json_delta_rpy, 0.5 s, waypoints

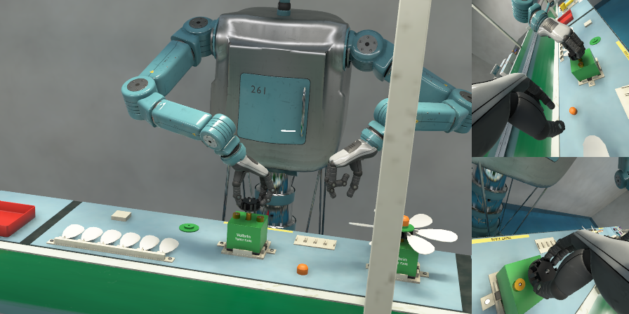R 371 0 136, -1 -2 -100, -55 84 -1, 43, tips 16 18 124, 24 76 125, 6 77 125. L 407 232 203, 1 0 -100, -47 88 0, 16, tips 15 -25 124, 16 -68 125, 7 -44 74. Base. Camera 2046 339 810, -93 -21 -31, -24 97 5

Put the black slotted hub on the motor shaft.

{"right": {"position": {"x": 0.5, "y": -1.9, "z": -16.0}, "rotation": {"roll": 0.0, "pitch": -0.1, "yaw": 0.0}, "grip": 0.31, "thumb": {"thumb_x": 0.8, "thumb_y": 15.5, "thumb_z": -2.9}, "index": {"index_x": -1.2, "index_y": -8.4, "index_z": -1.1}, "middle": {"middle_x": 0.1, "middle_y": -8.1, "middle_z": -1.8}}, "left": {"position": {"x": -0.9, "y": 0.1, "z": 0.3}, "rotation": {"roll": -0.3, "pitch": 0.1, "yaw": 0.3}, "thumb": {"thumb_x": 0.5, "thumb_y": 0.8, "thumb_z": 0.0}, "index": {"index_x": 0.0, "index_y": 0.2, "index_z": 0.0}, "middle": {"middle_x": 0.0, "middle_y": -0.1, "middle_z": 0.1}}, "base": {"forward": -0.3, "left": 0.0, "turn_left": 0.0}}
